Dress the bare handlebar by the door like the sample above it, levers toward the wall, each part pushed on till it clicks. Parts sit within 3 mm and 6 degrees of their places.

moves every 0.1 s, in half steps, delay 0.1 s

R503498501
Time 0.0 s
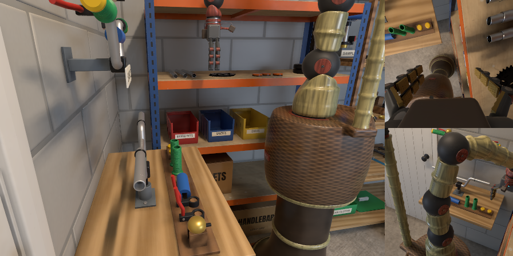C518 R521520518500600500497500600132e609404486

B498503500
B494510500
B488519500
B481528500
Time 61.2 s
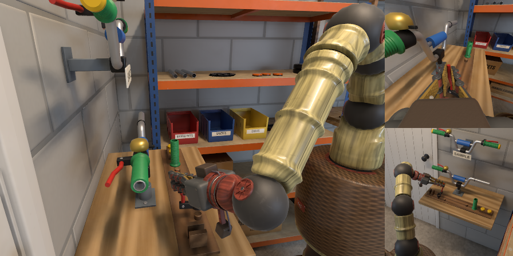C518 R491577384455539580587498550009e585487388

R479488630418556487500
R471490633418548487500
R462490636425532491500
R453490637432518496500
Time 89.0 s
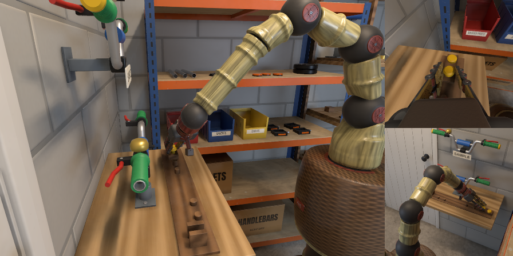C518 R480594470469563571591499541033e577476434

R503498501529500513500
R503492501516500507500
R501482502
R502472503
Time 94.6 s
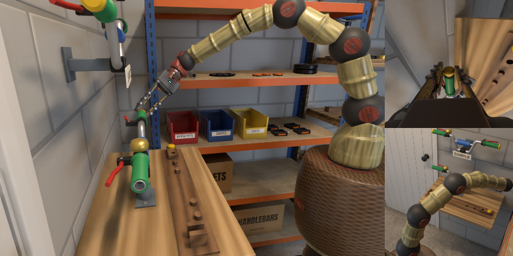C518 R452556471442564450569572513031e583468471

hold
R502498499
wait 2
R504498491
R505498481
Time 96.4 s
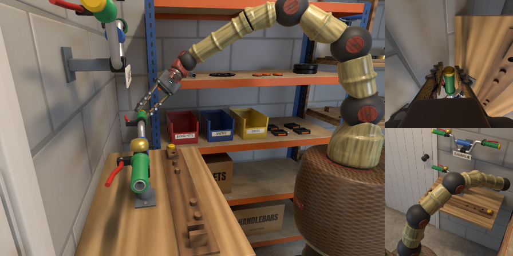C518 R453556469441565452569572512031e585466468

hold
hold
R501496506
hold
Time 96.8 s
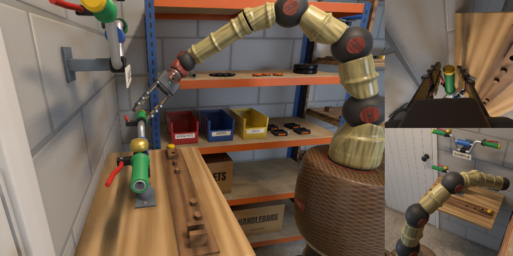C518 R453556467442565450569571513045e583467469

hold
hold
hold
R513486499
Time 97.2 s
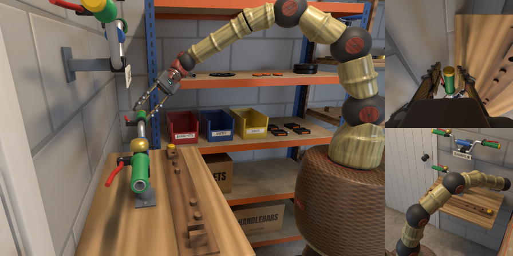C518 R453556468442564450569572513045e583467470

R528478504503498498500
R557478522514494485500
R579494540528488469500
R579524551539488456500
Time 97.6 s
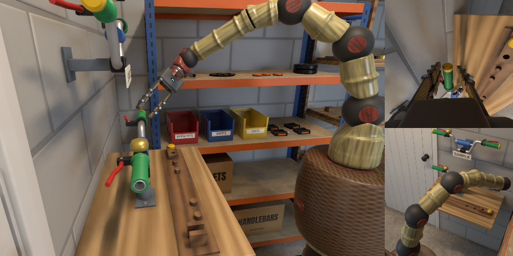C518 R460553471448571452573566519045e588462469

R564558550547490445500
R549590548552494439500
R538606545558498441500
R531604537552502454500
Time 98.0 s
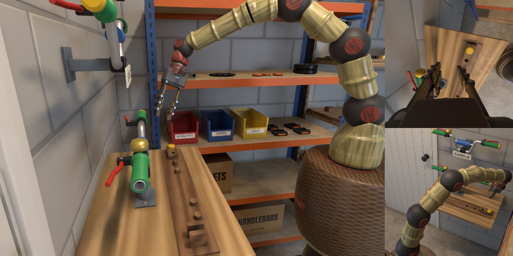C518 R471563480476593472587533537045e582464468

R523588528540502470500
R517562518523502484500
R510540506510500494500
R505518501
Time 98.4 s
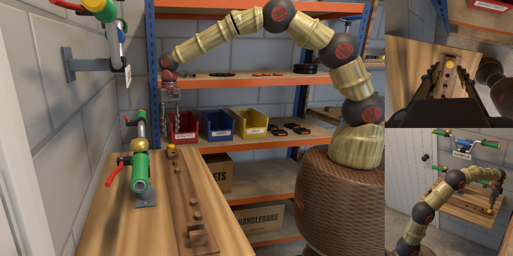C518 R476582486500600499591501541045e572472464

R502506499
hold
hold
hold
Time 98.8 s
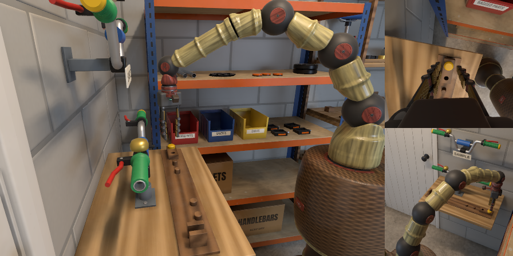C518 R476585486500600500591500541045e571473464

R502514499
R502532499
R502546499
R502544499
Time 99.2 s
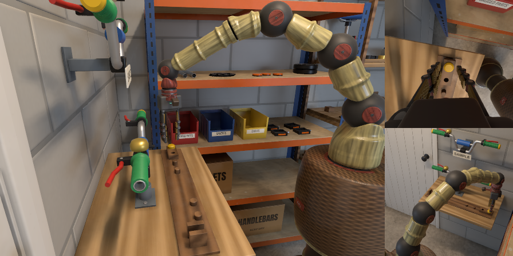C518 R476589486500600500591500541045e570475464

R503536498
R503522498
R502506499
hold
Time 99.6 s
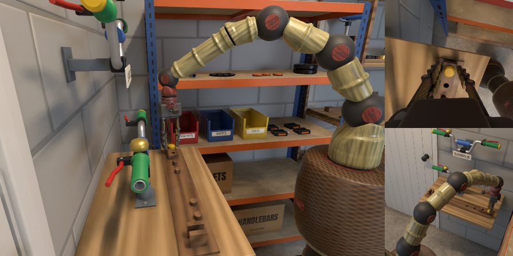C518 R476596486500600500591500541045e568478465

hold
R503500501500500500490
R503500501500500500490
R503500501500500500490
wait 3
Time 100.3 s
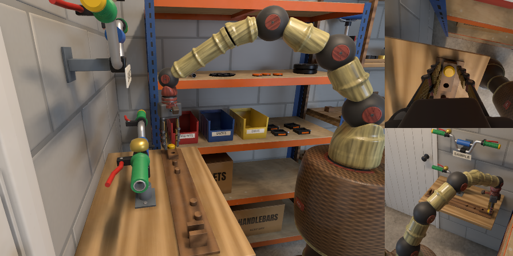C518 R476596486500600500591500541043e568478465

R503500501500500500492
R502500499
hold
R502500499500500500496
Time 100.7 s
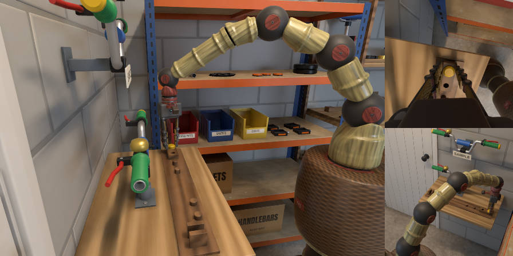C518 R476596486501600500591500541035e567478465

hold
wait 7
R502496499
R503488498
R503484498507500505500
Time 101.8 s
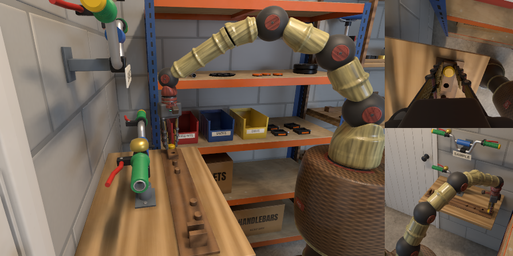C518 R476596486501600500591500541032e567478465

R503480498522500510500
R504484495531500514500
R506488494537500515500
R506494494537500515500
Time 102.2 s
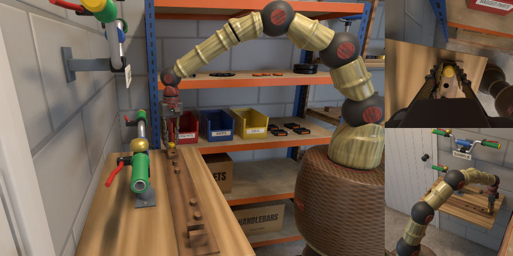C518 R476593486495599512591500541033e571474460

R504496495537500515500
R502498496535500516500
R502498496535500516500
R504498495537500515500
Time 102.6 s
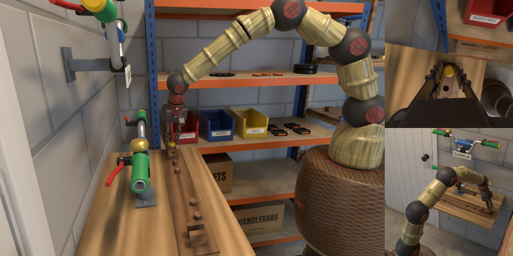C518 R477593485485592536591499541033e576471452

R504498495537500515500
R505498497535500516500
R503498498536500518500
R503498498538500517500
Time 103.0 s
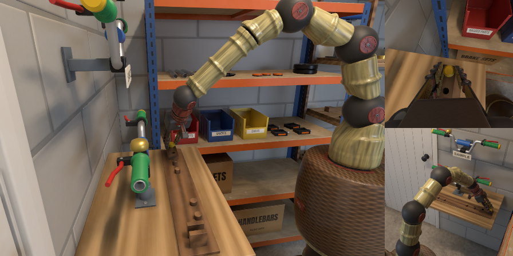C518 R477593484474576560591499541033e577474444

R503500498537500515500
R503500498535500516500
R503500501535498516500
R503498501529498513500
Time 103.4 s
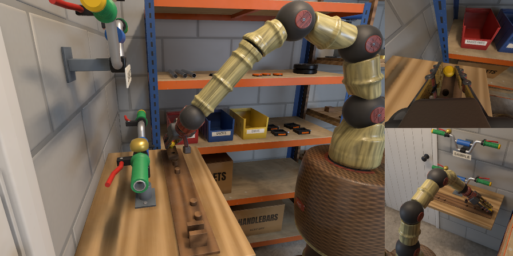C518 R478594483467558575591500540033e576480439

R501492502516500507500
R502482503
R502470503
R505474504
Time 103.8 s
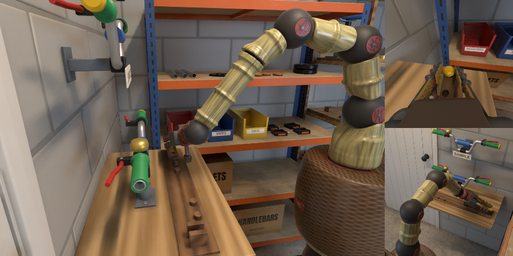C518 R477593483463545581591500541032e575484436

hold
R501496502
R501498502
hold
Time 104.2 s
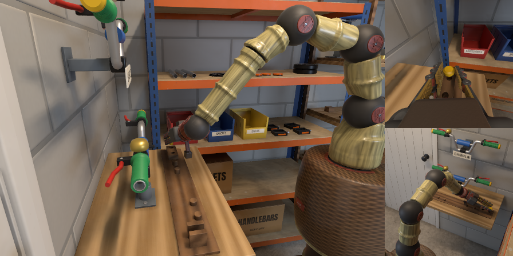C518 R478590483464545581591500541032e576482436

hold
hold
R502496503
R501496506
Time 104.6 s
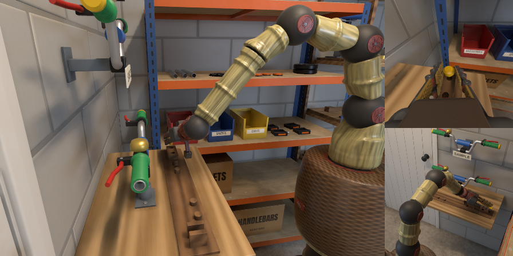C518 R478590483464545581591500541032e576482436

hold
hold
R504498502
hold
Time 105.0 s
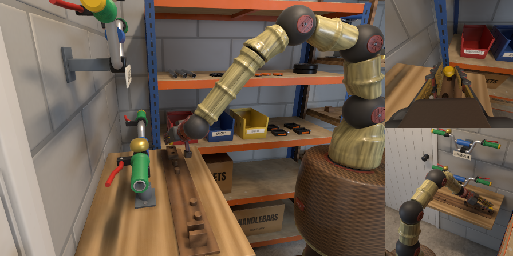C518 R478589484464545581591500541032e576482437

R503496501500500500490
R502490483501496495500
R504484459505490485500
R506472423510482473500
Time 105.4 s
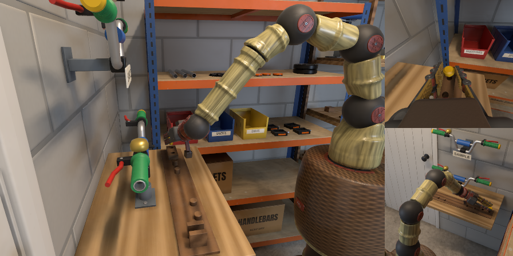C518 R478589481463546581590497543032e576482436

R510462390513476462500
R512454370512474458500
R518454364514472457500
R519454366515470459500
